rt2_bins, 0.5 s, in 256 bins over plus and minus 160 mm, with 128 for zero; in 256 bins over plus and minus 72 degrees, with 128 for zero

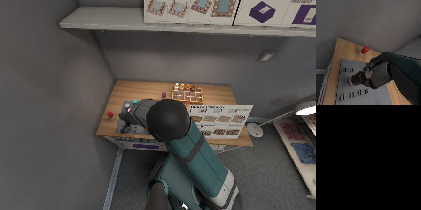R 114 577 131, 0 0 -100, 12 99 0, 19, tips 15 30 124, 24 63 125, 6 63 126. Base. Head 35 58. Camera -4 214 850, 43 30 -85, 58 -82 0

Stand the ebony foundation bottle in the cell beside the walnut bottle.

0 189 99 175 128 128 113 246 128 131 127 127 126 127 128 126 127 128 128 128 128 128
